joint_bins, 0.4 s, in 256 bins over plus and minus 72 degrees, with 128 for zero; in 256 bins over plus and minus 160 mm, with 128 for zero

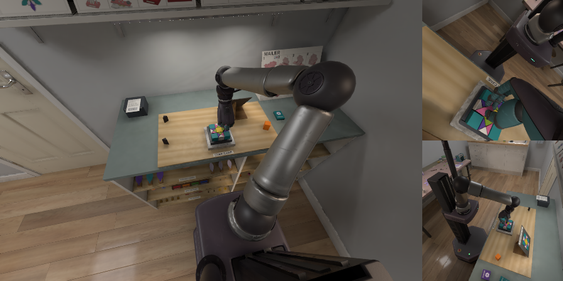R joints 40 35 53 93 -23 84 -163, 479 -35 943, 32 2 -95, -95 0 -32, 4, tips 15 36 124, 24 54 125, 7 56 126, -10 43 56, -22 42 51. Torso joints 612. Base. Head -12 54. Camera 13 138 1487, 57 -12 -81, -20 -98 0

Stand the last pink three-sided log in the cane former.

122 135 125 119 128 139 129 0 128 128 128 128 128 128 128 128 128 128 128 128 128 128 128 128 128 128 128 128 128
